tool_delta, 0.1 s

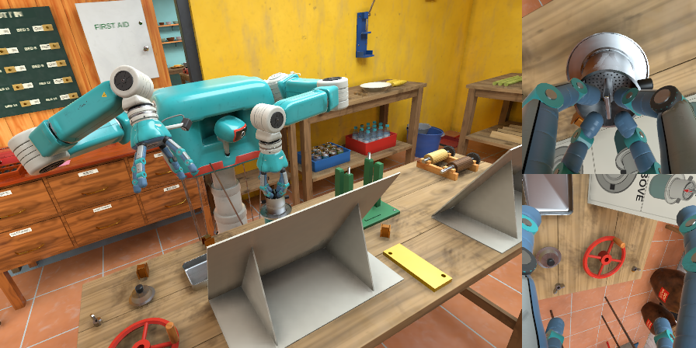R -240 264 575, 22 88 -41, -22 -37 -90, 126, tips 0 -73 123, 72 0 123, 0 72 123, -72 0 123. L -5 412 736, -1 100 1, 68 0 73, 18, tips 0 15 122, 19 0 121, 0 -16 123, -16 0 122. Base. Camera 1358, -5 43 90, 99 11 0

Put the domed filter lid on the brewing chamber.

R500500500i500500500 L500501482500500497508t500505501i501500502m500496501r496500501 B500500500
